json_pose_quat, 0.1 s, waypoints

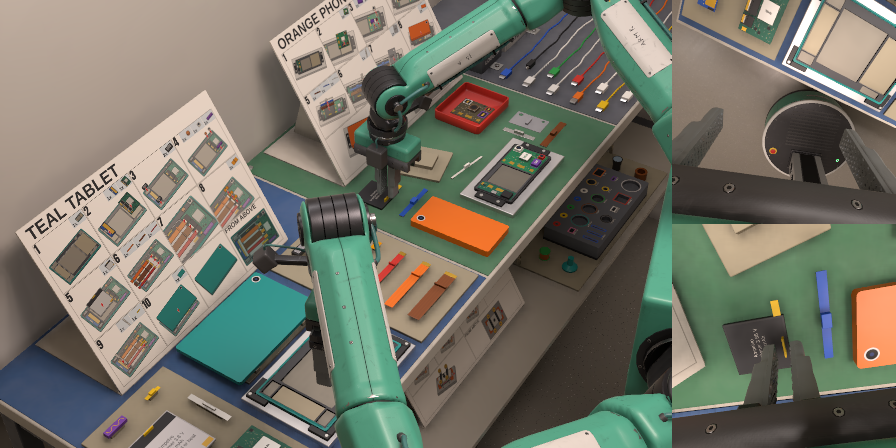R 624 -301 31, 1 0 -100, -97 25 -1, 13. L 511 247 227, 0 0 -100, 0 -100 0, 110. Base. Camera 137 1173 1318, 28 -70 -66, -94 -34 -4
{"right": {"position": [0.624, -0.301, 0.031], "rotation": [0.002, -0.611, 0.792, -0.004], "gripper": 0.013}, "left": {"position": [0.511, 0.247, 0.227], "rotation": [0.001, -1.000, 0.000, 0.000], "gripper": 0.110}, "base": [0.000, 0.000, 0.000]}

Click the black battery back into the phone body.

{"right": {"position": [0.623, -0.300, 0.025], "rotation": [0.003, -0.606, 0.796, -0.007]}, "left": {"position": [0.511, 0.246, 0.227]}}
